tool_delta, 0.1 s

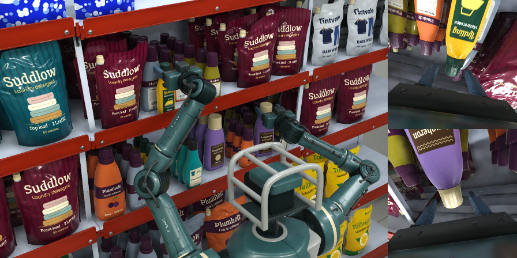R 285 870 1801, -31 0 95, -95 -1 -31, 75. L -80 588 1505, -51 0 86, -86 0 -51, 64. Base. Camera 2121, 0 47 88, 100 0 0

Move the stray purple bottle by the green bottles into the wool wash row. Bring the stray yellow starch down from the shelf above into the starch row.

R500500512500500500500 L500501512
